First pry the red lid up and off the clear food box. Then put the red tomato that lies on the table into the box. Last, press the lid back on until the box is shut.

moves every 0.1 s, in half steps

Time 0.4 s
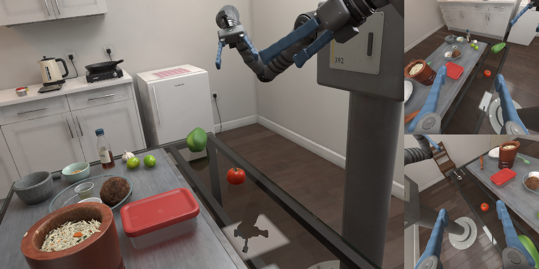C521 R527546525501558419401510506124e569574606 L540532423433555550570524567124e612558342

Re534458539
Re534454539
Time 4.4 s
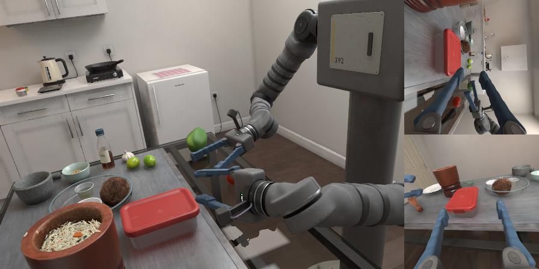C521 R487610453416524451451503587124e556598570 L485595399432520571505405531040e607599380

R535550410513526482500 L450560480532486480500
R527552417512524484500 L450562484528486483500
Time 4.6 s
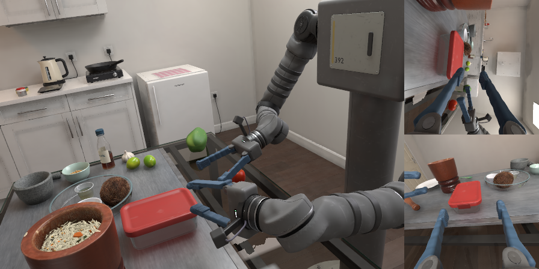C521 R490614445414530459458502591124e559605557 L481600398431517570498402521040e604599382

R510556429511520486500 L453566491523488485500
R491560445510516489500 L457570501520490487500
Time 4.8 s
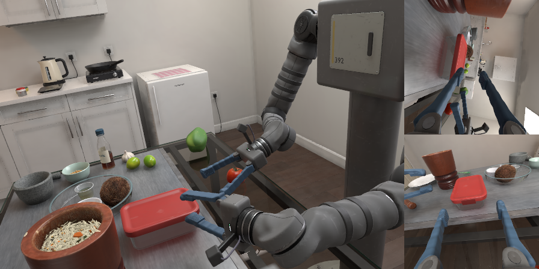C521 R491619439413535465463501593124e562609545 L477606397429515569493401514040e601598385

R475558461 L461570508
R464556473 L467570517506496496500e464490529
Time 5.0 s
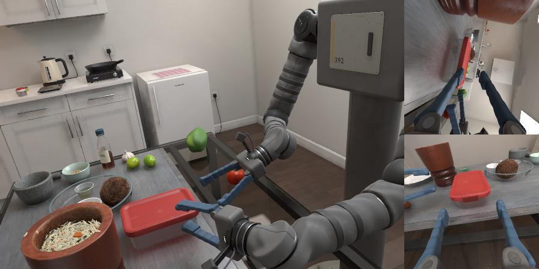C521 R489624435413537469466499594124e563610538 L473612398428514568491401510040e597597386

R466546483 L476556517
R472534489 L483542516
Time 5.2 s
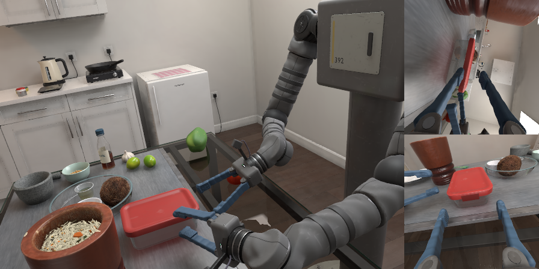C521 R486629434413537469466499594124e561609536 L471617400428513568491401509040e594596389

R483518494 L489522508
hold
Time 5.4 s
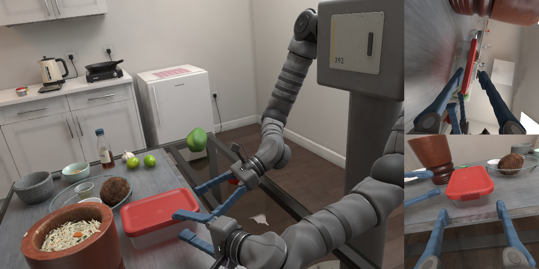C521 R484630433413537469466500594124e560609535 L471619400428513568491401509040e593595390

hold
L500502500
hold
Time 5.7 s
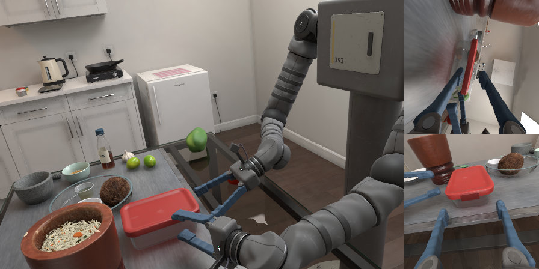C521 R484630433413537468466500594124e560609535 L470619400428513568490401509040e592595390

hold
hold
R481510493 L491508509500498500500
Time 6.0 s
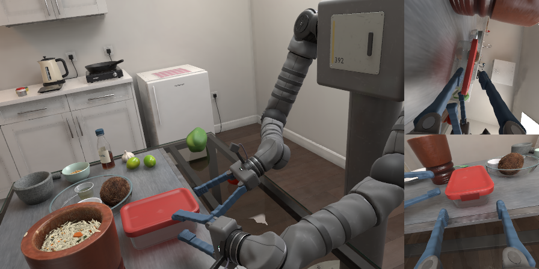C521 R484630433413537468466500594124e560609535 L470619400428514568490401509040e592595390

R461520488 L483516516500496500500
R451522483 L475520523
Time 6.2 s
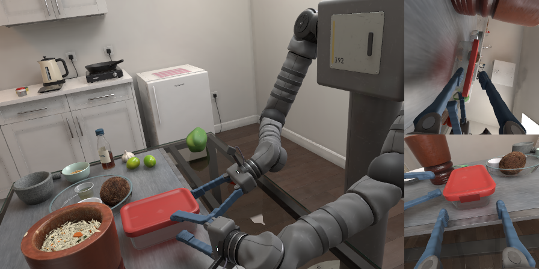C521 R480632432413537469466500594124e558608534 L469621402427513567490401509040e592595391

R452518483 L476516522500496500500
R457510483 L478510518
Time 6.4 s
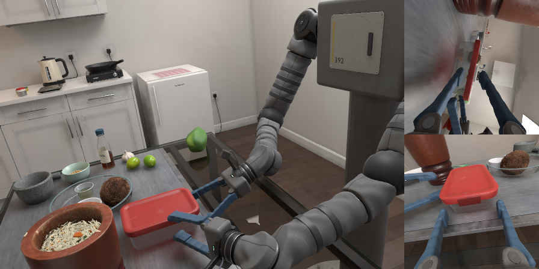C521 R476634431413537468466500594124e556607532 L467622404426513566490401509040e590594392

R461506485 L480506519
R462502486 L480504517
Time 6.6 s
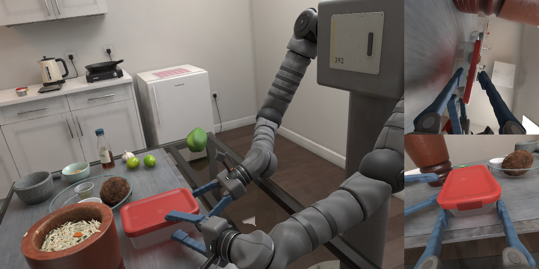C521 R472634429413537468466500594124e554605530 L465623406426513566490401509040e588594393

R466502488 L484504514
R475500492 L488502510
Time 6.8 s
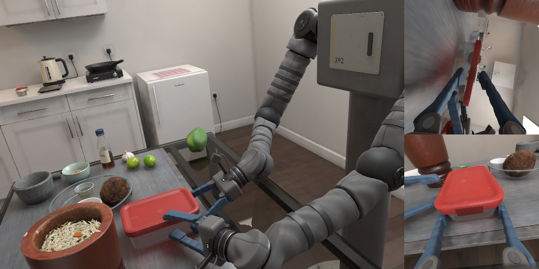C521 R469634428413537468466500594124e552604528 L463623407426513566490401509040e587593394

hold
hold
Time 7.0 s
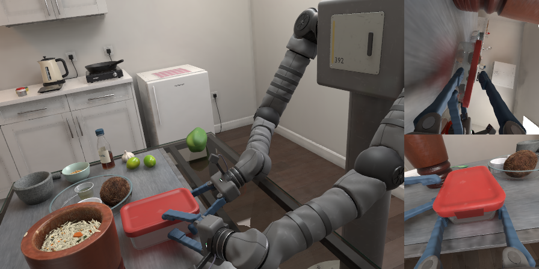C521 R469634428413537468466500594124e552604528 L463623407426513566490401509040e586592394

hold
R500498500500500500488 L500500500500500500469
hold
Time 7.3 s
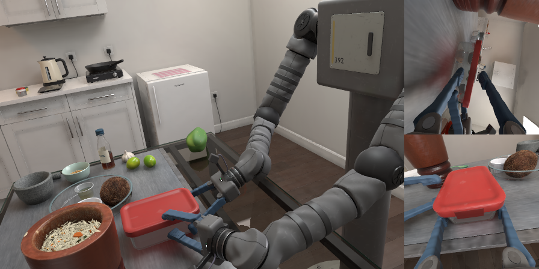C521 R469634428413537468466500594124e551604528 L463623407426514566490401509040e586592394

R500500500
hold
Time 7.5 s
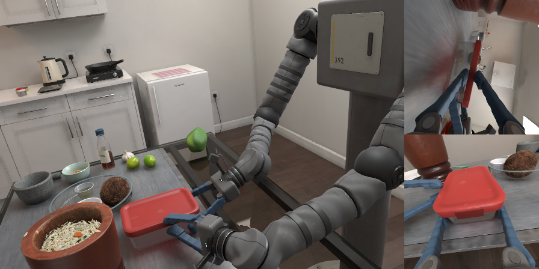C521 R469634428413537468466500594121e551604528 L463623407426513566490401509015e586592394

hold
hold
L500502500500500500493
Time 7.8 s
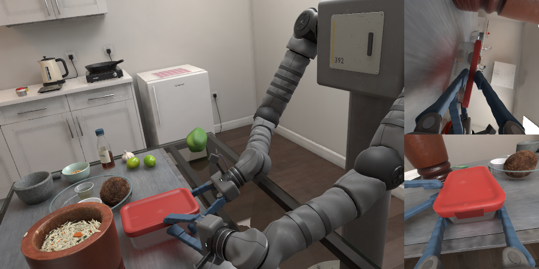C521 R469634428413537468466500594121e551604528 L463623407426513566490401509015e586592394

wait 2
R500504500 L500498500
R500508500 L500494500
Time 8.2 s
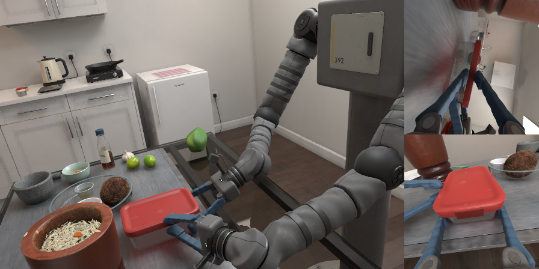C521 R469634428413537468466500594121e551604528 L463623407426513566490401509015e586592394

L500490500
R500508500500500500510 L500488500
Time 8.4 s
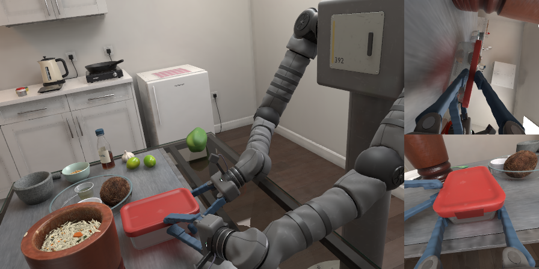C521 R469634428413537468466500594121e551604528 L463622407426513566490401509015e586593394

R500504500 L501494498
R504500502 L500500500502500501500
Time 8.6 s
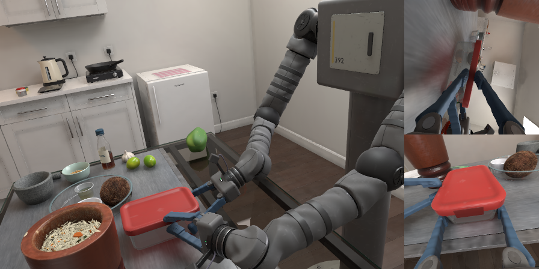C521 R469634428413537468466500594121e551604528 L463622407426514566490401509015e587593394

R509500504 L500500500511500505500
R517496506 L500500500518500509500
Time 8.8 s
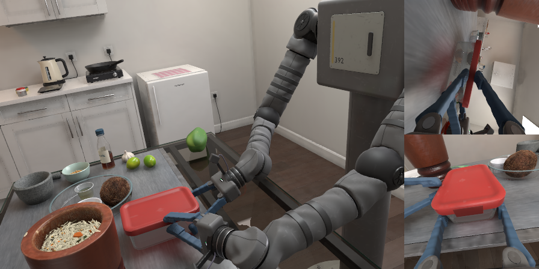C521 R469634428413537468466500594124e552604528 L463622407426512566491401508015e586592394

R526496510 L503496495516500508500
R536494513 L503490488
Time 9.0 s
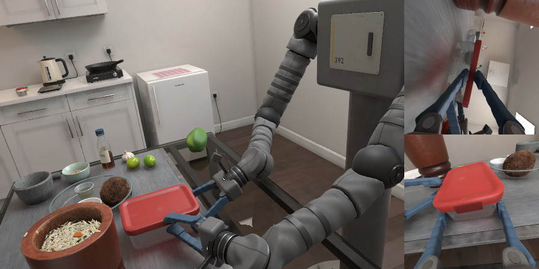C521 R471634429413537468466500594124e553605529 L463622407426506567494400502015e584591394

R544492515 L506480483500500500500
R546492516 L506474483497500496500
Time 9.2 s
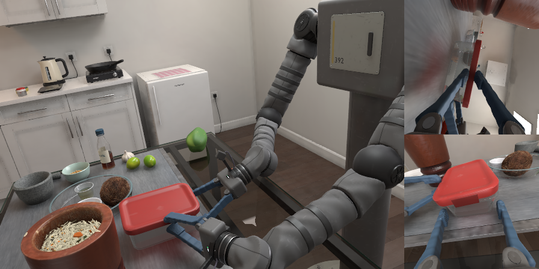C521 R475633430413537468466500594124e555606531 L463620406426505567494400501015e585591394

R546492516 L506468483492500494500
R541492516 L506466483487500494500
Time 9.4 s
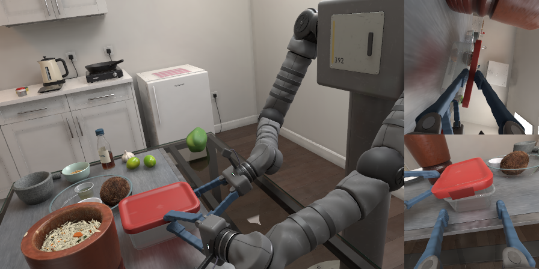C521 R479633432413537468466500594124e557607533 L464618404426508567492400503015e587592393

R528494511 L506474487
R515498505500502500500
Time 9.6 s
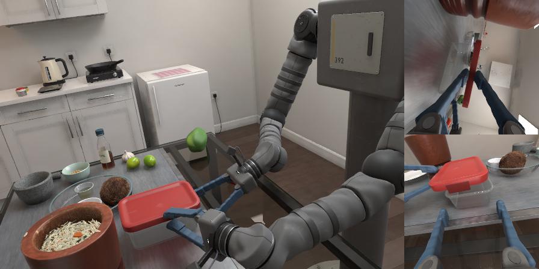C521 R482632433413537468466500594124e559608535 L465615403426512566490401507015e589593391

R504500502
hold
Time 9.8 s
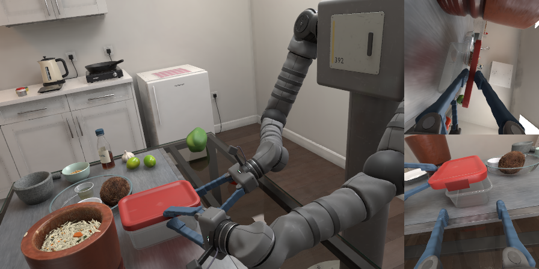C521 R483632433413537469466500594124e560608535 L465614403426512566490401507015e589594391

hold
R522482528501504494470 L518490477490500497500e517508488
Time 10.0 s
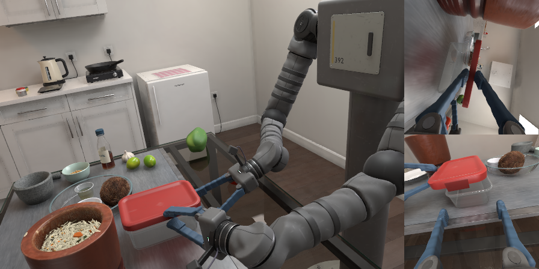C521 R483632433413537469466500594124e560609535 L465614403426512566490401507015e589594391

R544462555502510487500 L535480455481500493500e536514471
R561448576503514484500 L550470438476500490500
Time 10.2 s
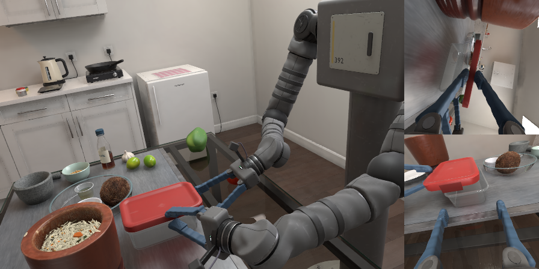C521 R486629437413540471468501595124e562610537 L467613399426517565489401512015e592595389

R563446580504516482500 L553468437474502490500
R562448584504518482500 L555470438473502491500
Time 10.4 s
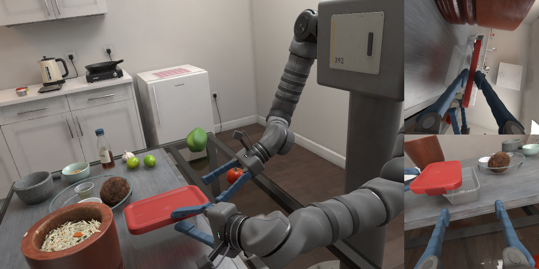C521 R491624444414545475472501596106e567611540 L472610394427524563485403520015e597596385

R563454584504518482500 L553468437473502491500
R564466587504518482500 L553470437475500492500
